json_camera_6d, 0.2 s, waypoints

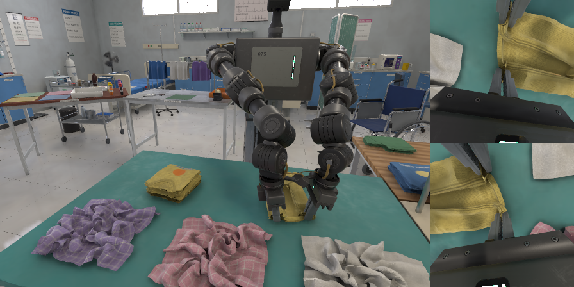R 187 223 736, 19 88 43, -5 45 -89, 4. L 287 220 742, -18 87 45, 7 -45 89, 6. Base. Camera 1277, 0 -93 -37
{"right": {"position": [0.187, 0.223, 0.736], "rotation": [0.980, -0.150, -0.134, -0.053, 0.451, -0.891], "gripper": 0.004}, "left": {"position": [0.287, 0.220, 0.742], "rotation": [-0.981, -0.192, -0.025, 0.066, -0.450, 0.891], "gripper": 0.006}, "base": [0.000, 0.000, 0.000]}

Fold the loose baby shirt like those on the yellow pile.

{"right": {"position": [0.186, 0.224, 0.738], "rotation": [0.978, -0.154, -0.143, -0.061, 0.442, -0.895], "gripper": 0.000}, "left": {"position": [0.287, 0.222, 0.746], "rotation": [-0.981, -0.194, -0.022, 0.069, -0.449, 0.891], "gripper": 0.007}, "base": [0.000, 0.000, 0.000]}
